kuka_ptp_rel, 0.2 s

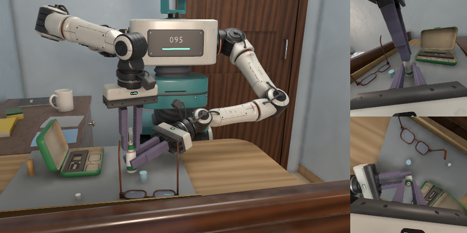R joints 106 29 -111 83 -71 85 -150, 495 -168 93, -11 -4 -99, 35 -94 0, 22. L joints 48 21 -81 97 3 -20 -131, 494 -167 43, 49 -83 -26, -86 -51 0, 26. Torso joints 356. Base. Camera 1250 -148 401, -95 13 -29, 13 99 0

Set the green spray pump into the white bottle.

R: PTP_REL {A1 -0.24, A2 0.07, A3 -0.08, A4 -0.02, A5 -0.14, A6 -0.18, A7 -0.09}
R: GRIP(33.1)
L: PTP_REL {A1 0.10, A2 -0.07, A3 -0.05, A4 -0.17, A5 0.09, A6 0.08, A7 0.02}
L: GRIP(21.9)
